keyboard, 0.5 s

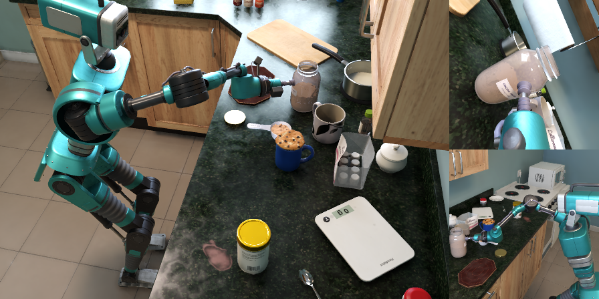R 206 899 1178, 95 12 29, 19 -95 -23, 0. Camera 1012, -2 72 70, 100 3 0

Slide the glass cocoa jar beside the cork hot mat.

> a48 s14
